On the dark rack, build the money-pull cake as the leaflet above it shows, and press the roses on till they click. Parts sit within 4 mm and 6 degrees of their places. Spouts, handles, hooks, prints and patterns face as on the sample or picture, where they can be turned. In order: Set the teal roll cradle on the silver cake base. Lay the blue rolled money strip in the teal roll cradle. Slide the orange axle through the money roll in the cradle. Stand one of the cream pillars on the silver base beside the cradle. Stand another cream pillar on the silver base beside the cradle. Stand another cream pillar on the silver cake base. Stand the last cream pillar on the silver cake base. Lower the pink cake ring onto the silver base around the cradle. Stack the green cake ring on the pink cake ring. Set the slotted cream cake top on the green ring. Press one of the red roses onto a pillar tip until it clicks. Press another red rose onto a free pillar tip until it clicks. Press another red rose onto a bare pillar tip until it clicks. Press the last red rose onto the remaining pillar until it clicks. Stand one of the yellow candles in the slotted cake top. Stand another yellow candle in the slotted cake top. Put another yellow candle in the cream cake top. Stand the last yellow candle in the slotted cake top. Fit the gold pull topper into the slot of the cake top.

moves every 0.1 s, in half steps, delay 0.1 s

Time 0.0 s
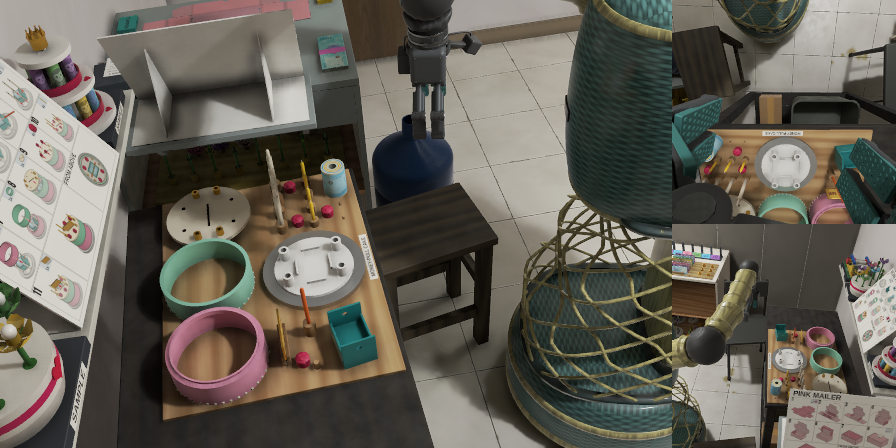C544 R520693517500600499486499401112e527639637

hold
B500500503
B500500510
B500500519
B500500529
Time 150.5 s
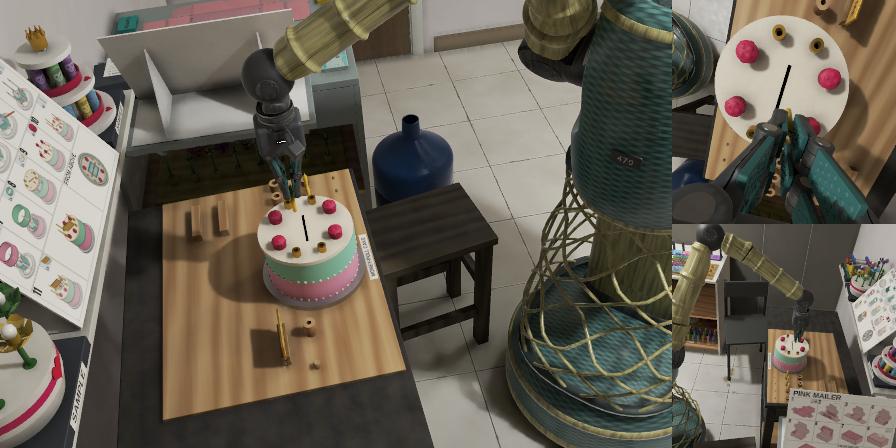C544 R456721509500600500401500484006e562606517

R503510426e487502502
R500506455e491504498
R500504479e495504496
R501500493e497500500
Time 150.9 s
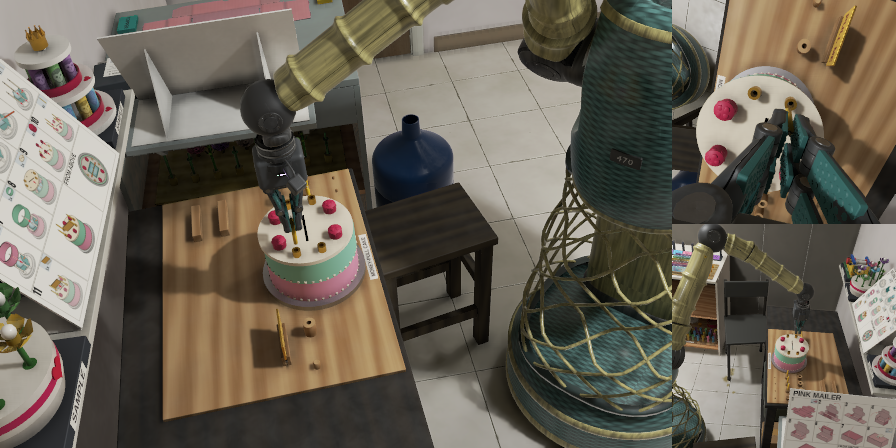C544 R456723493500600500401500484006e561609513

hold
hold
R500500500
hold
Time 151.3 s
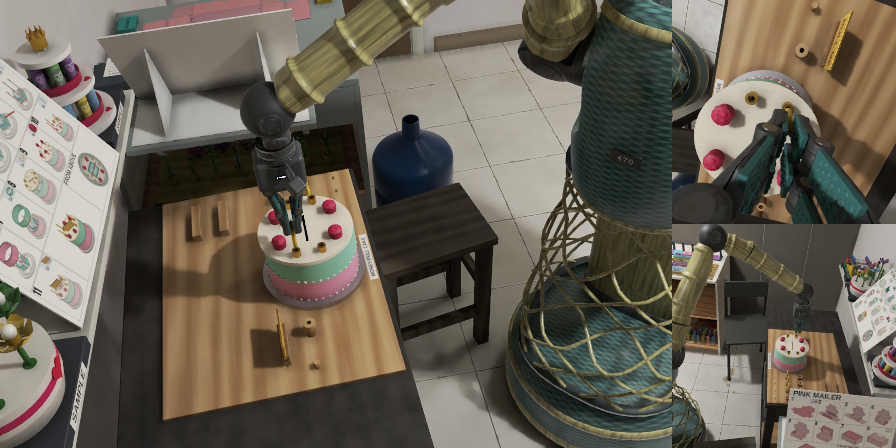C544 R456723492500600499401500484006e561609513

hold
hold
R500502500
R499506502501500498500
R499510502
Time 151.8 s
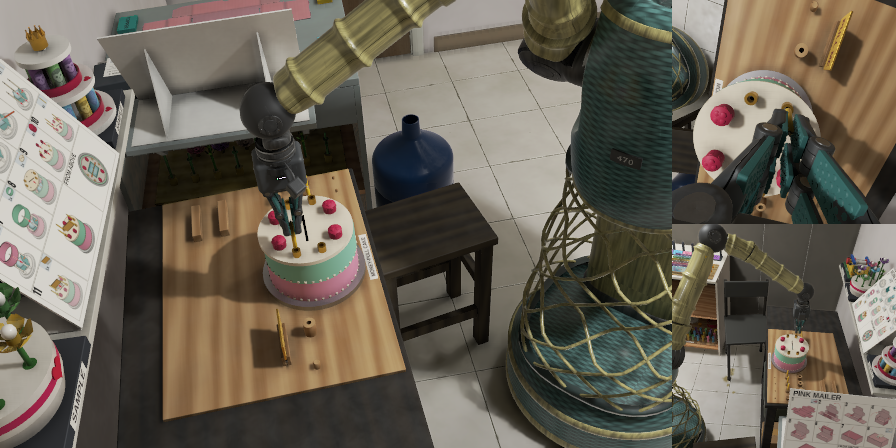C544 R456724492500600499401500484006e561609513

R500512500
R502510501
R502508501
R500510500
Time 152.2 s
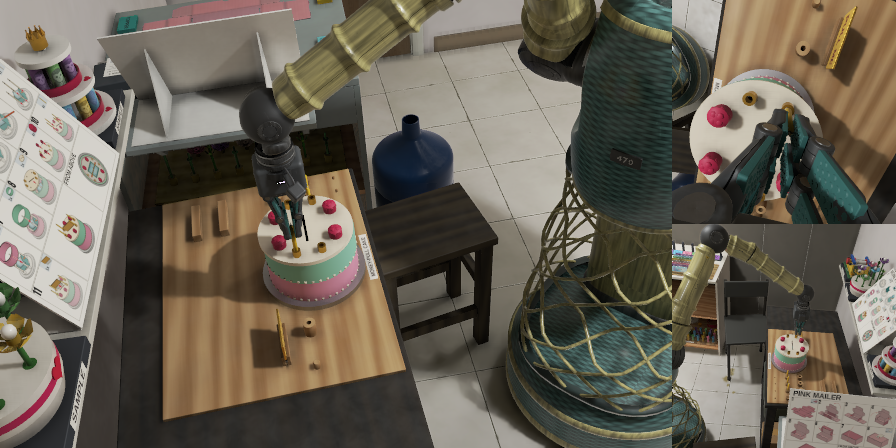C544 R456726492501600500401501484006e559610513

R501512498
R501514498
R500514500
R500514500
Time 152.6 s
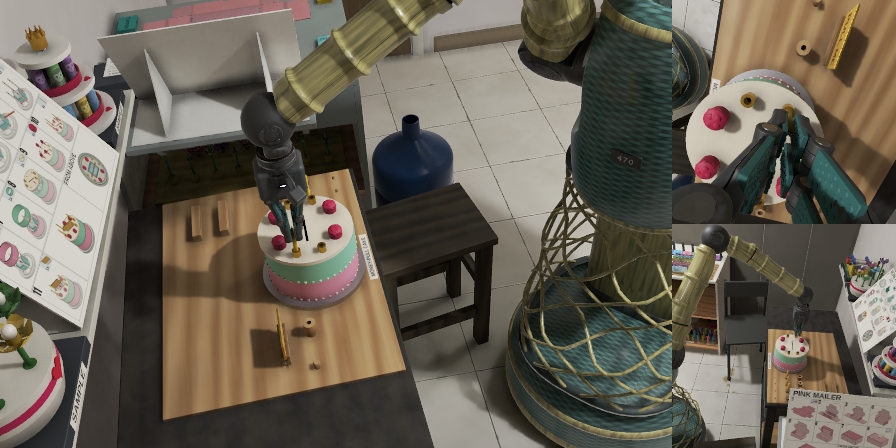C544 R456729492501600500401500484006e558610512

R501514498
R501516498
R501520498501500498500
R498500499501500498500
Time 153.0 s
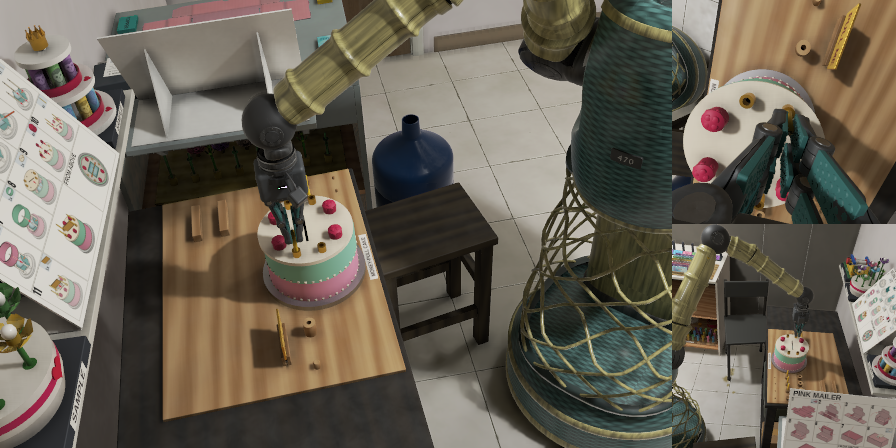C544 R456729492500600499401500484006e558610512

hold
hold
R503502500
hold
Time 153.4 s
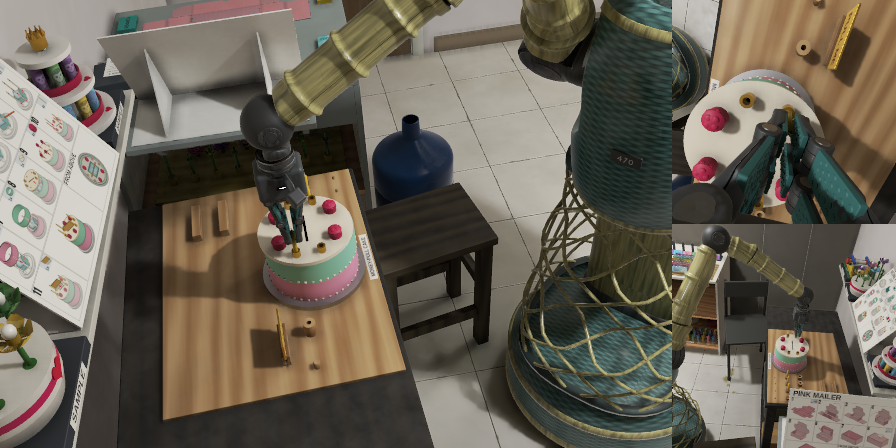C544 R456729492501600500401501484006e558611512

hold
R503500500500500500514
R503498500
R500498500
hold
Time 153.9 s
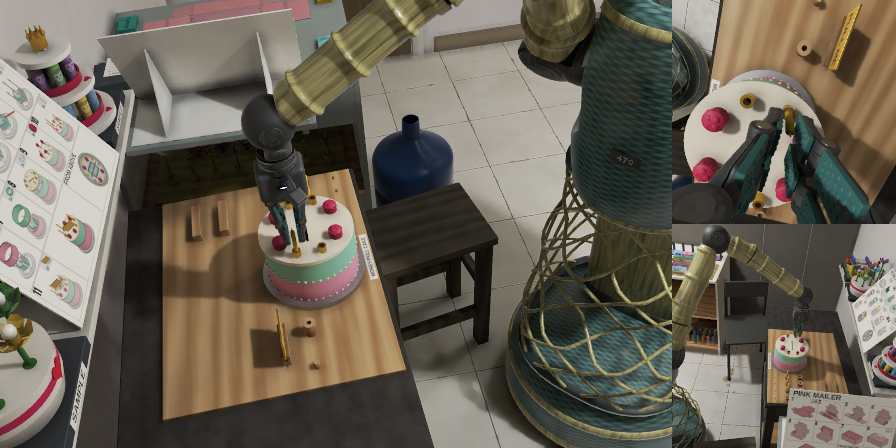C544 R456729492501600499401501484021e558610512

hold
hold
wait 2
R500490500
R500478500
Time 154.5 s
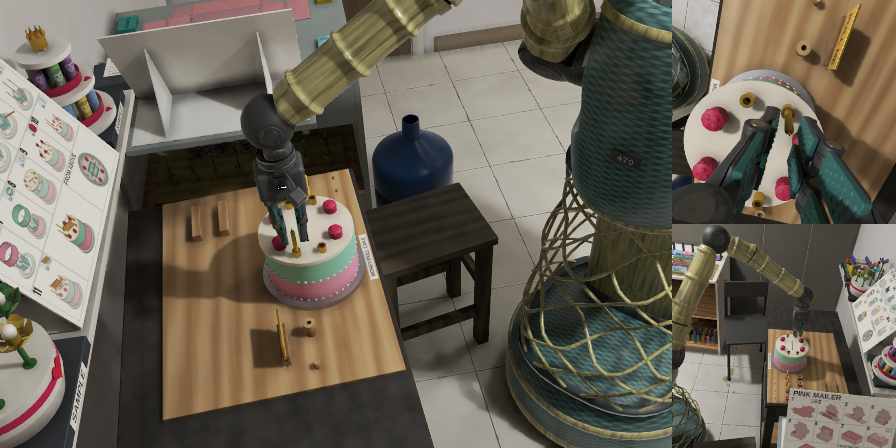C544 R456729492501600499401501484020e558610512

R503460500
R502448507500500500503
R500456545
R501474588
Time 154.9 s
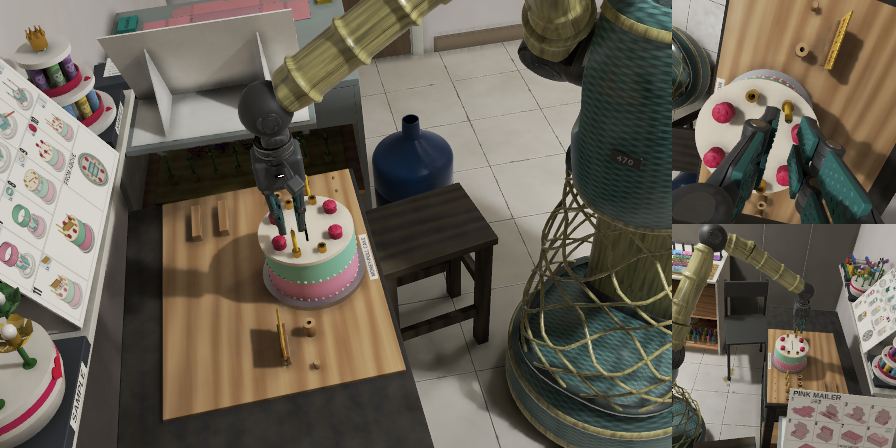C544 R456721492501600499401500484021e561608514

R501486609
R501490612
R501494609
R502498610
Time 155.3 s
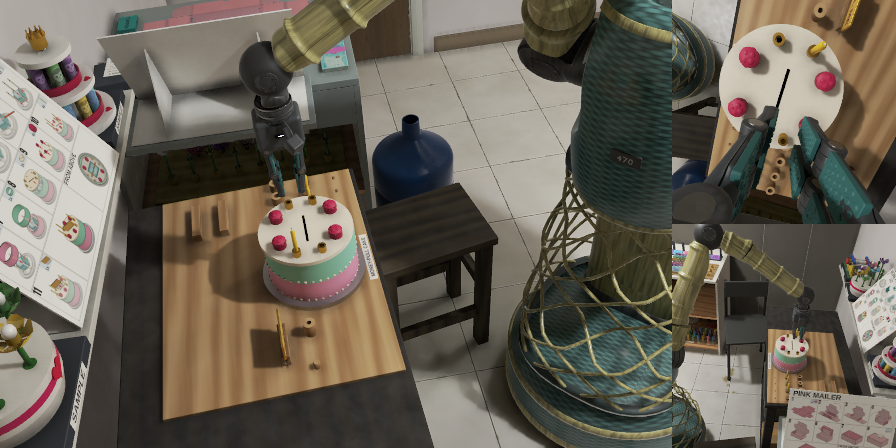C544 R456717514501600499401500484023e561601525

R501506612
R499512611
R500530601
R501550594
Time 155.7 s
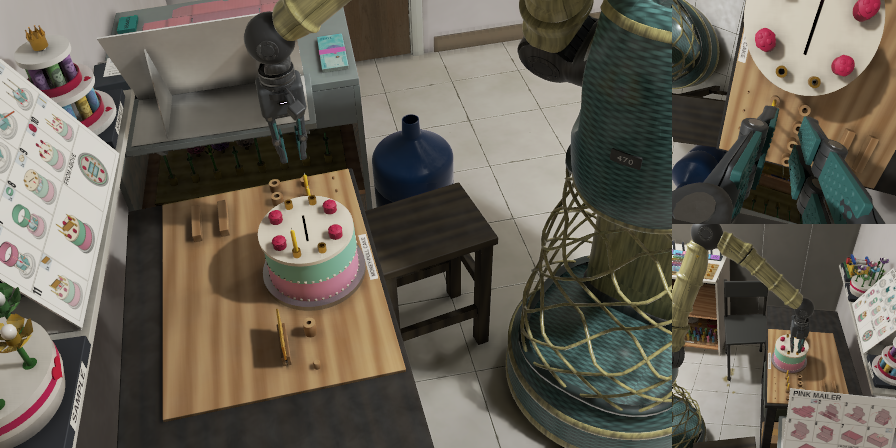C544 R456718538501600499401501484023e558595538

R500572579
R499586565
R500592552
R500590545
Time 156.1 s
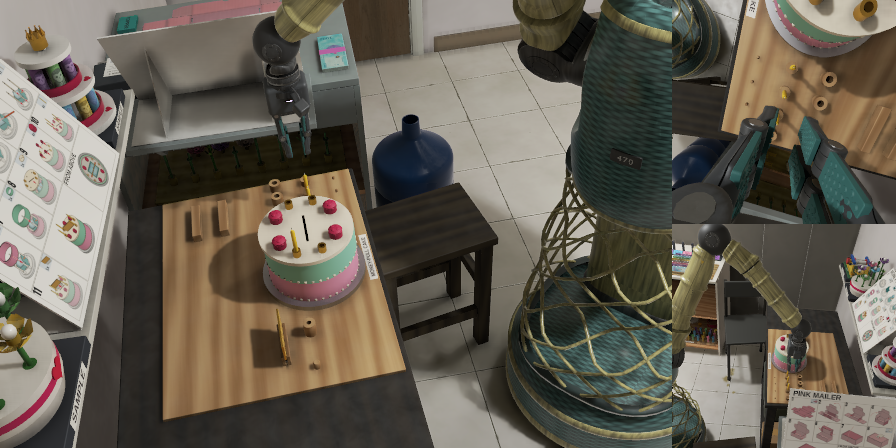C544 R456733556501600499401501484023e546596546

R501568535
R502542523502500501500
R502518510
hold
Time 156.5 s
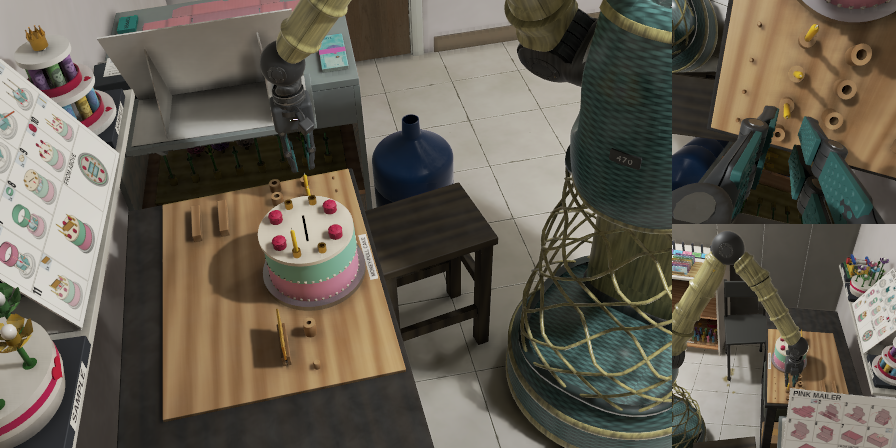C544 R456749564501600499401501484023e534600551

hold
hold
R500510500
R501522498
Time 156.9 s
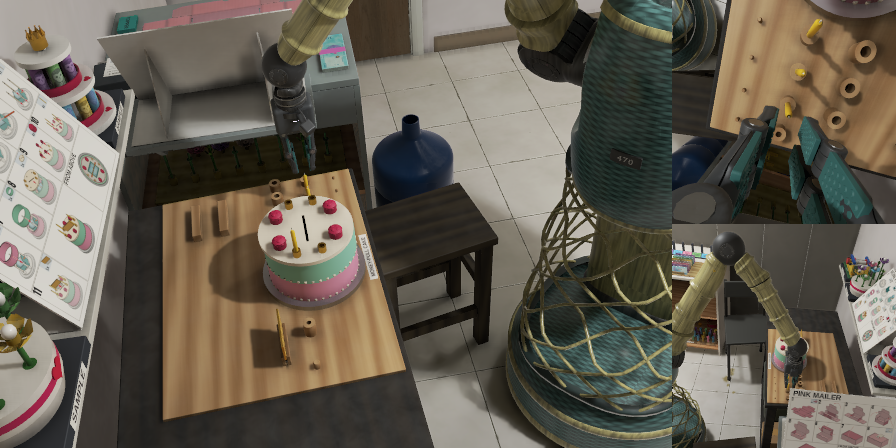C544 R456749564501600500401501484023e534600551

R500536500
R500542500
R501534498
R501520498
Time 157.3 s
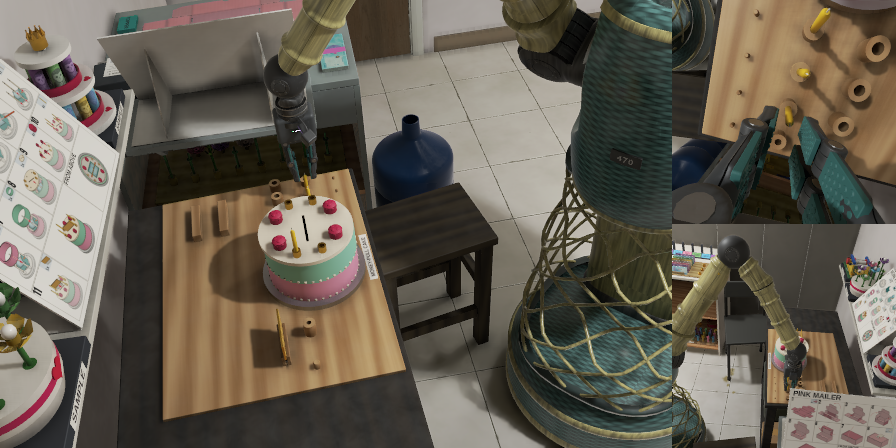C544 R456757564501600500401501484023e528603551

R500508500
hold
hold
R501498498500500500477
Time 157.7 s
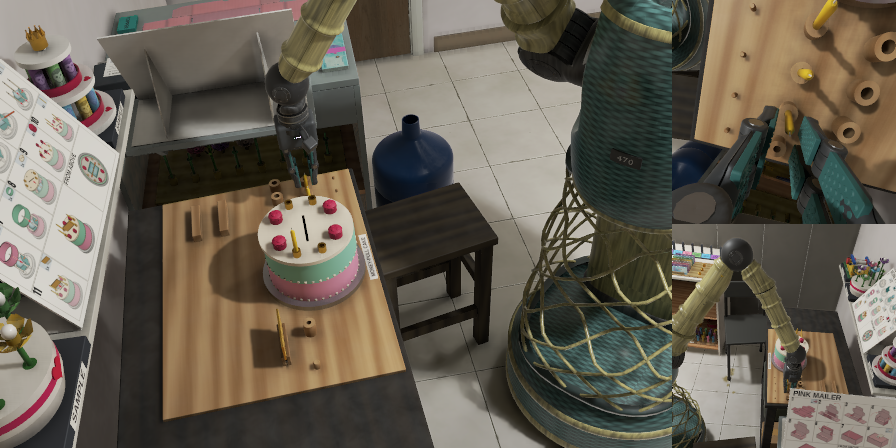C544 R456759564501600500401501484023e526604551

hold
hold
hold
hold
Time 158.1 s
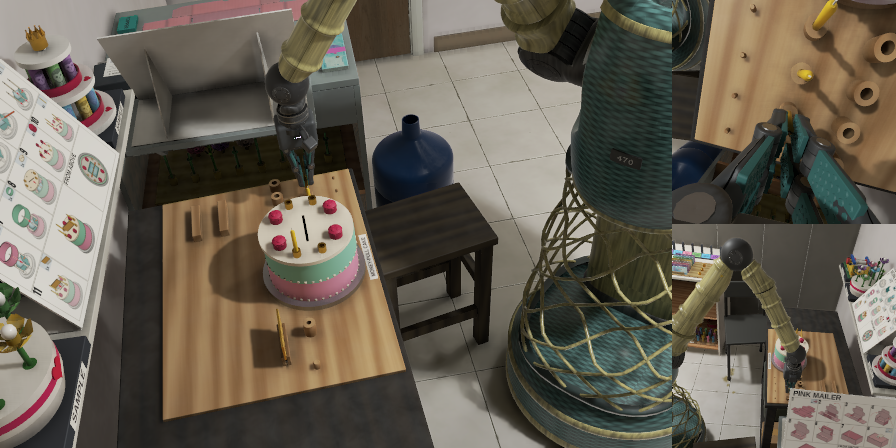C544 R456759564501600500401501484006e526604551

hold
R500494500
R500486500
R502474501
R503460497
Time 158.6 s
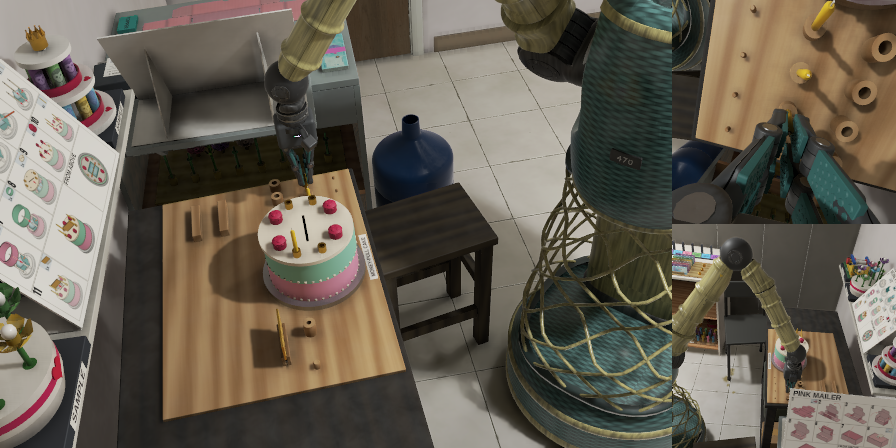C544 R456758564501600500401501484006e527604551

R504434480
R507412461
R511402451
R512404447
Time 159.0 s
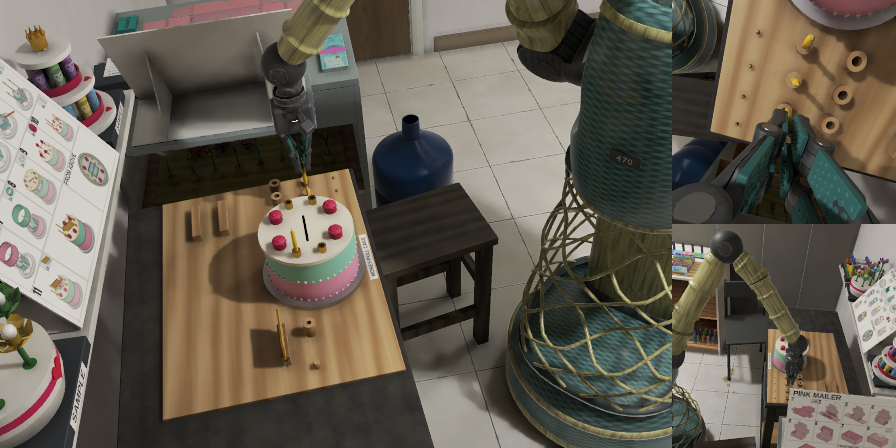C544 R457744560500600500401500484006e539599547

R510414437500500500500
R511426423
R515446407
R517466398
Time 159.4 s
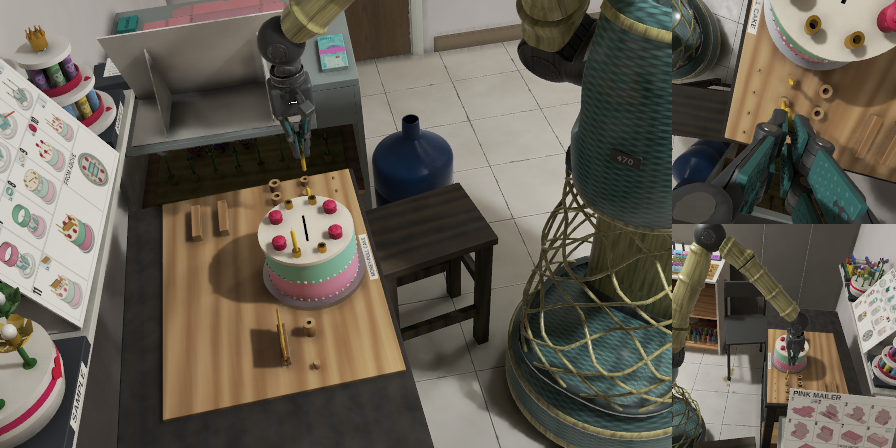C544 R459725546500600500401500484006e556595539

R516486392
R516498392
R518504391
R518506391
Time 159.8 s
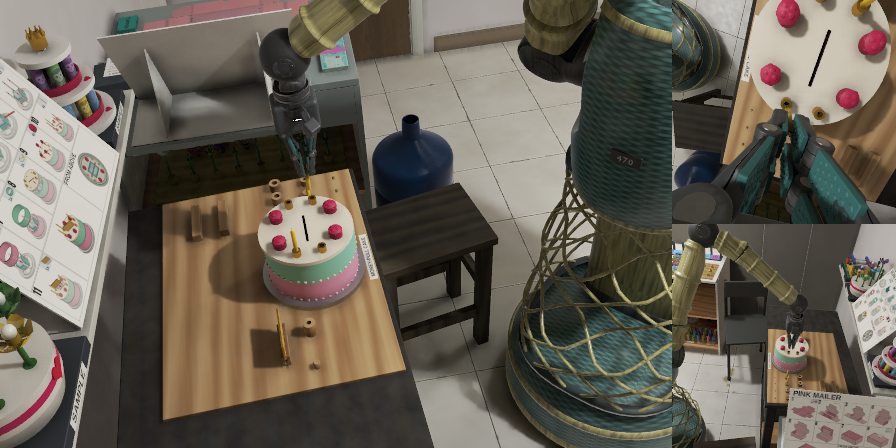C544 R463721523500600501401500484006e565598527

R516510392e514520462
R515514400e499508486
R513512424e493502496
R507508453e497504495
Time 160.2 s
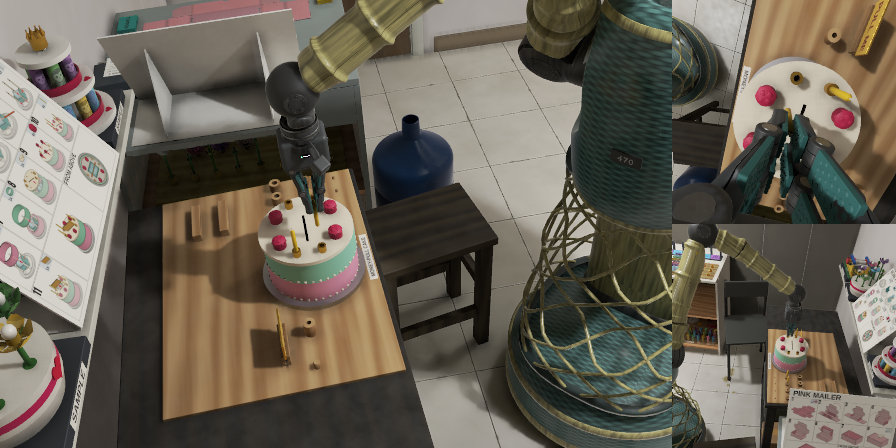C544 R467723500500600501401500484006e568603519

R504504477e498504496
Re499500502
hold
hold
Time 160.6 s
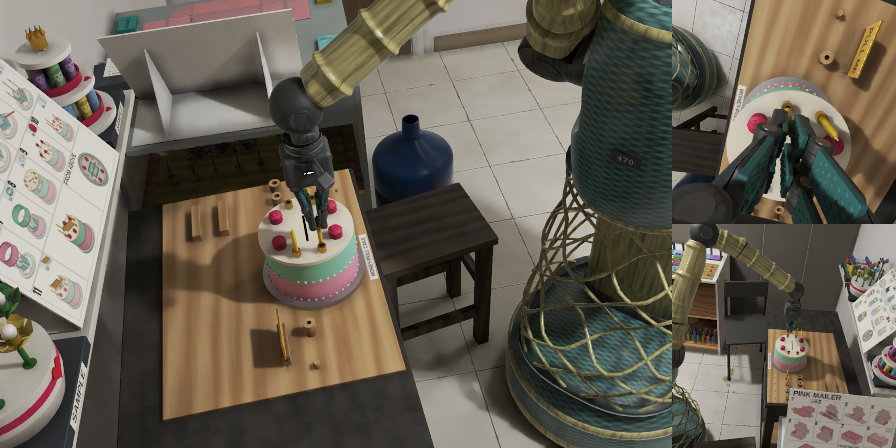C544 R468723493500600500401500484006e568603518

hold
hold
R500502500
R500508500
R500512500
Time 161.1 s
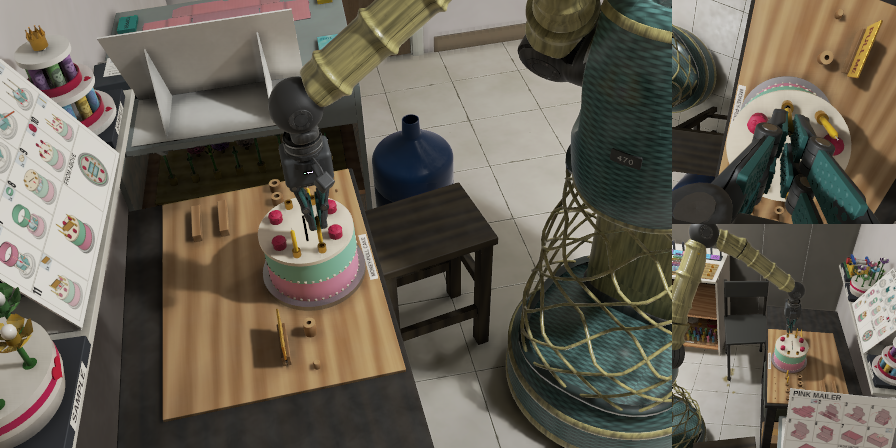C544 R468724493500600500401500484006e568603518

R500512500
R500510500
R500510500
R501510498
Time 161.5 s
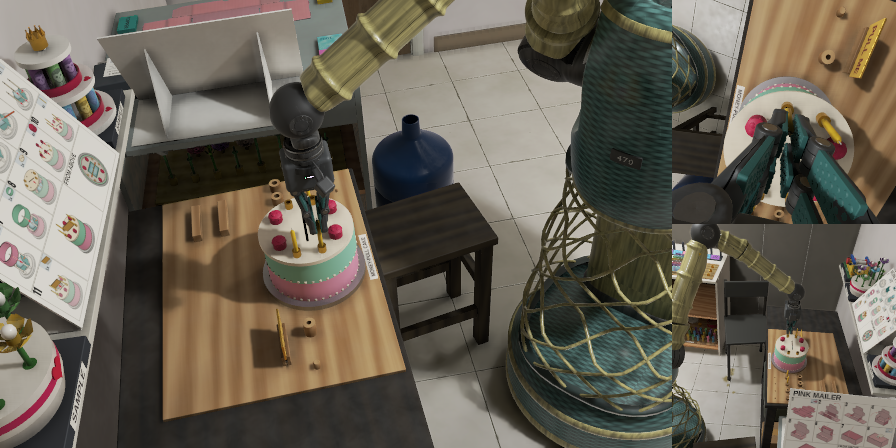C544 R468726493500600500401500484006e567604518

R502512501
R502512501
R500514500
R500514500
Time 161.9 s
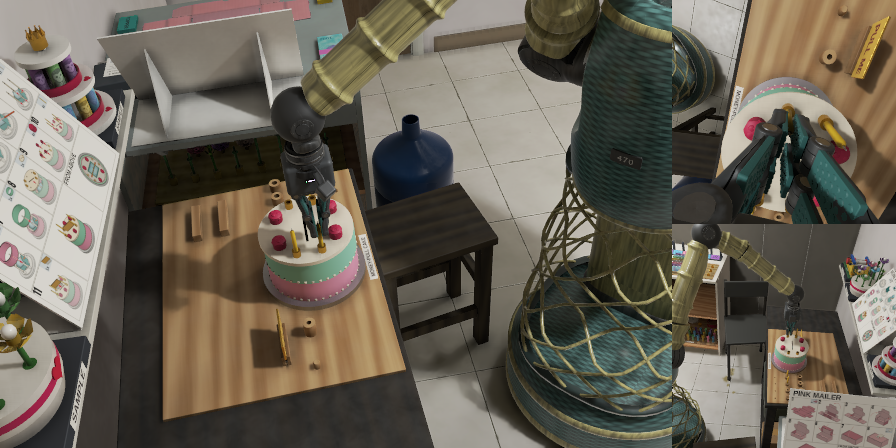C544 R468728493500600500401500484006e566604517

R502514501
R502518501
R500500500
hold
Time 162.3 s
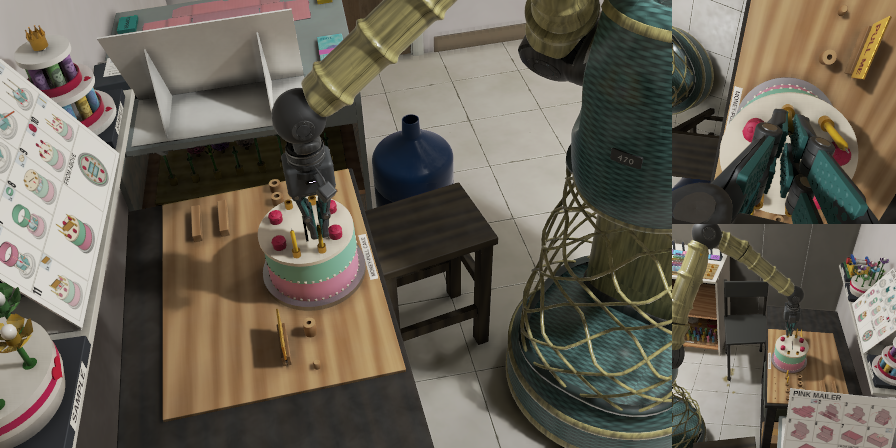C544 R468729493500600499401500484006e565604517

hold
hold
hold
hold
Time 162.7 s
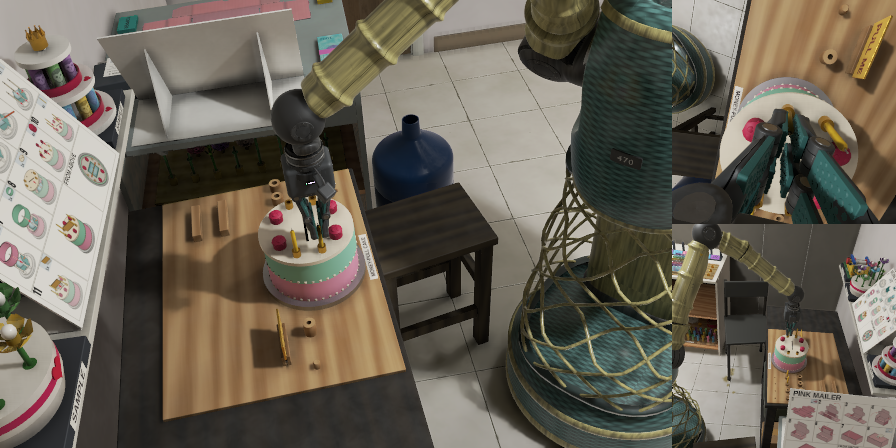C544 R468729493500600500401500484006e565605517

R500500500500500500514
hold
hold
hold
hold
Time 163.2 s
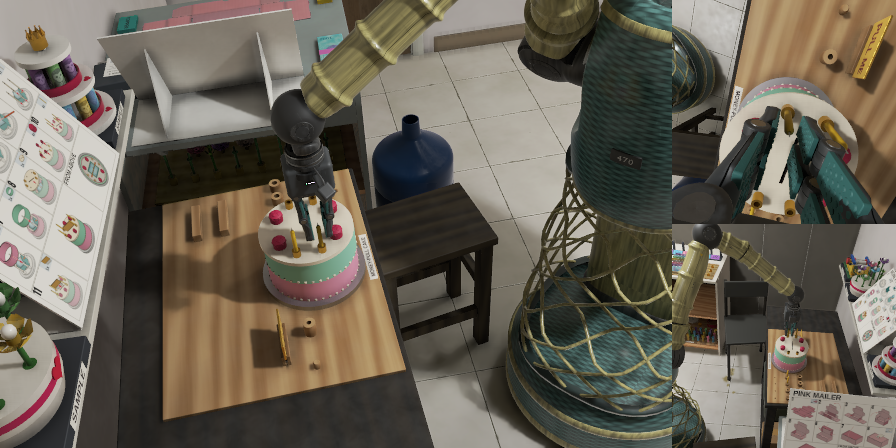C544 R468729493501600500401500484020e565605517

hold
R502490501
R502478501
R501460498
R500450506500500500503
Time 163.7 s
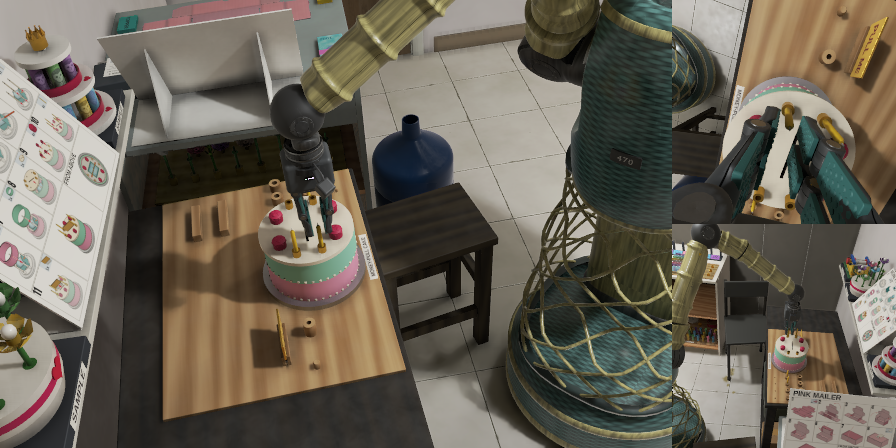C544 R468726494500600500401500484020e566604518

R493458539
R488472575
R484486595
R484492598
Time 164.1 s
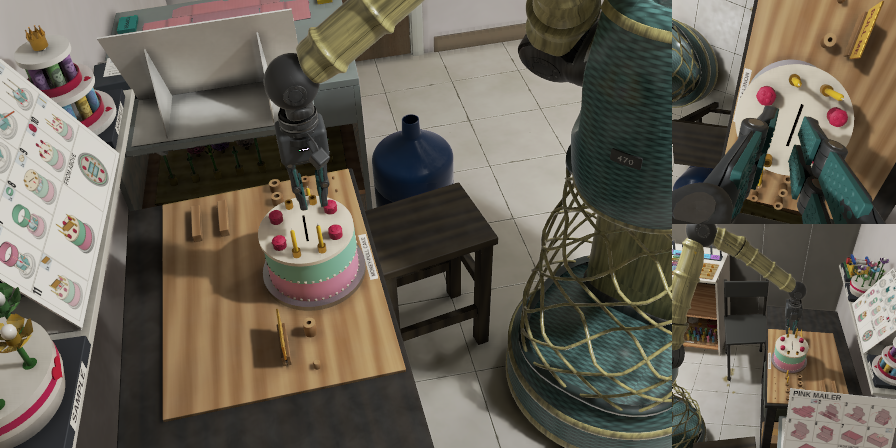C544 R466718505500600499401500484023e568600524

R486496599
R486500596
R486510596
R485522593
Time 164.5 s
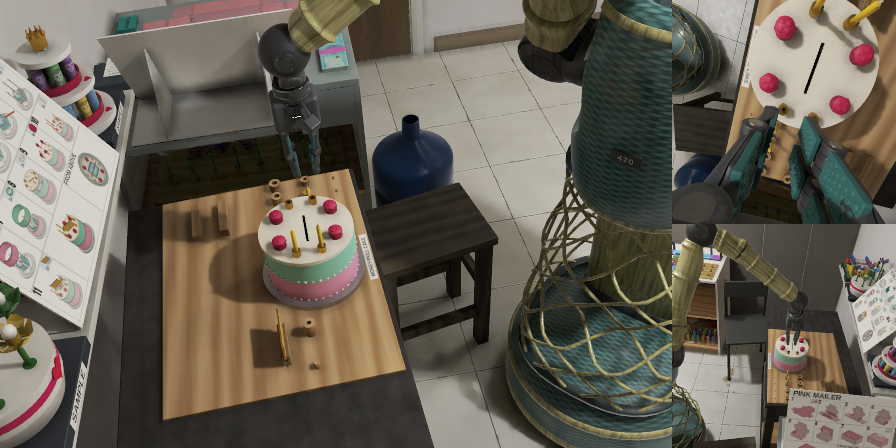C544 R462718526500600499401500484023e564595535

R488540585
R487558573
R490574557
R492584546
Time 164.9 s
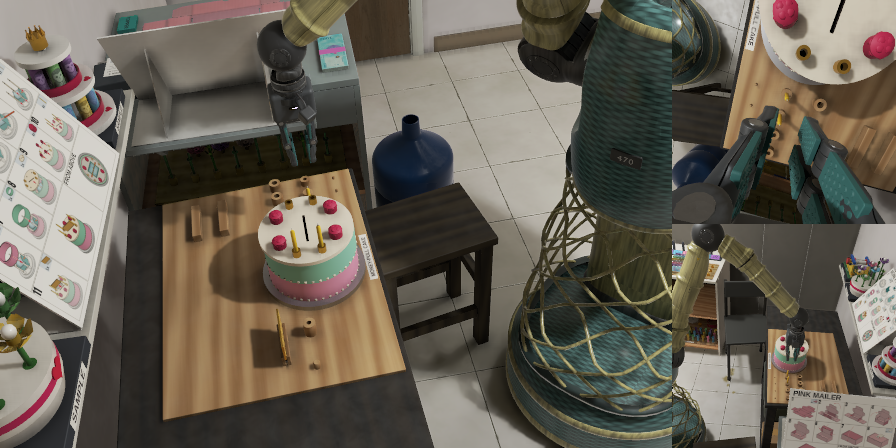C544 R459728544501600499401501484023e555594543

R496586539
R495578533
R497558524
R498536514
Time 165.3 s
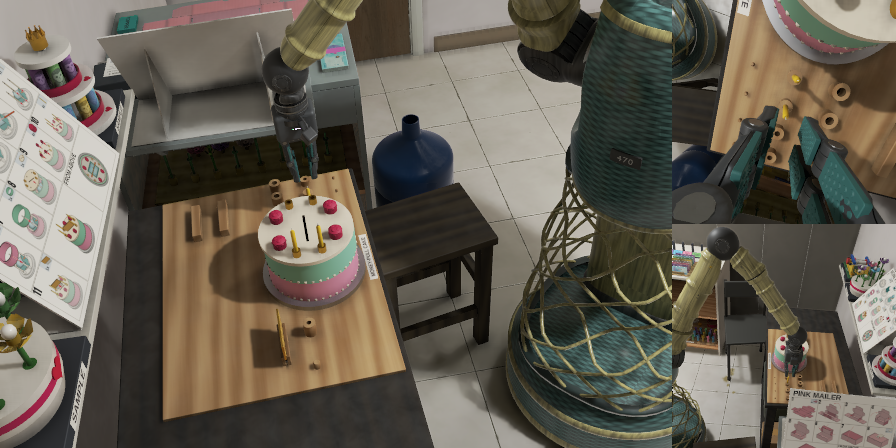C544 R458746552501600500401501484023e540598547

R500514506
hold
hold
R500500500
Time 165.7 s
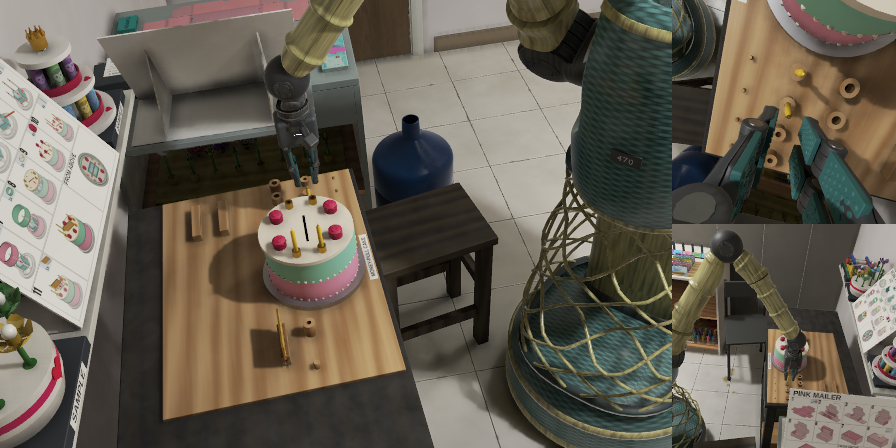C544 R458749553500600500401500484023e536600548

hold
hold
R500510500
R500522500
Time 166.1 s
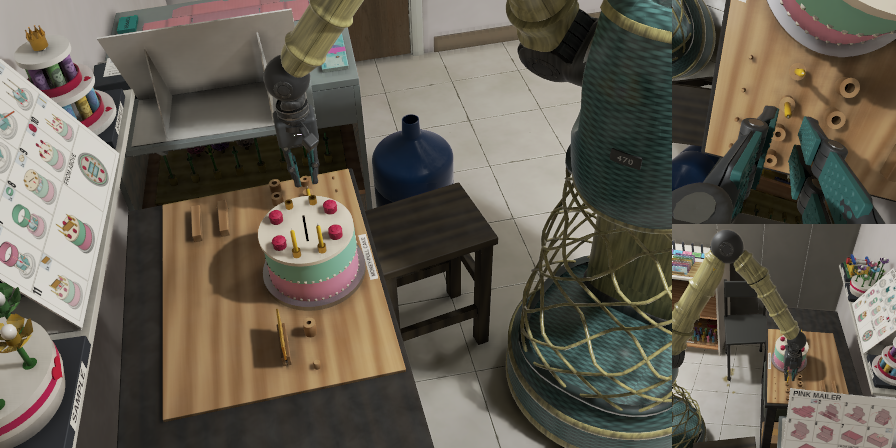C544 R458750553500600500401500484023e536600548

R500536500
R500540500
R501532498
R503522500
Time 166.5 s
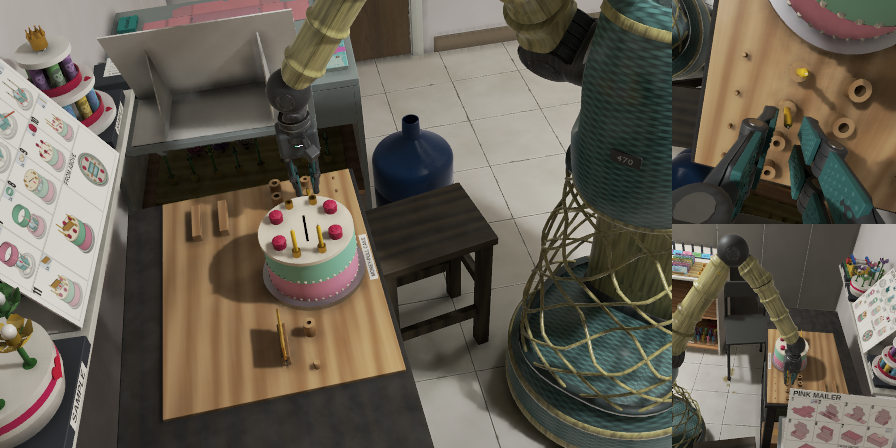C544 R458757553501600500401500484023e531603547

hold
hold
hold
R501500498500500500477
